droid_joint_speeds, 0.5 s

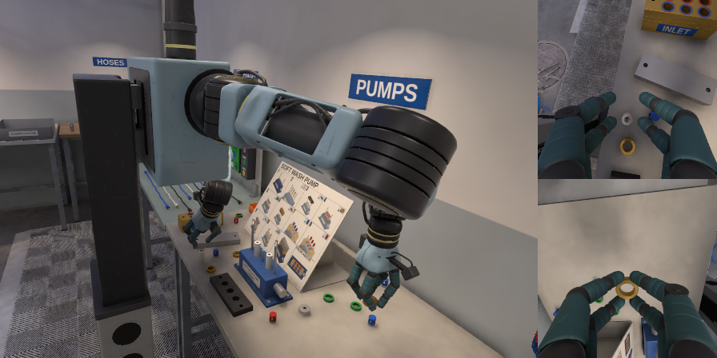R joints 87 84 -118 122 -108 64 48, 342 -341 963, 0 0 -100, -100 9 0, 6, tips 19 -11 130, 19 11 131, -19 10 131, -19 -11 130. L joints 52 28 -121 124 -131 102 123, 141 178 887, -9 50 -86, 99 17 0, 28, tips 19 22 131, 19 -22 131, -19 -22 131, -19 22 131. Torso joints 833. Base. Camera -144 -723 1410, 48 82 -32, 87 -49 5

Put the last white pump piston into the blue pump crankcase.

[0.00, 0.00, 0.00, 0.00, 0.00, 0.00, 0.00, 0.97, 0.000, 0.000, 0.000, 0.000, 0.000, 0.000, 0.000, 0.000, 0.000, 0.000, 0.000, 0.000, -0.07, -0.05, -0.04, -0.18, -0.07, -0.11, -0.05, 0.75, 0.000, 0.000, 0.000, 0.000, 0.000, 0.000, 0.000, 0.000, 0.000, 0.000, 0.000, 0.000, 0.000, 0.000, 0.000, 0.000]
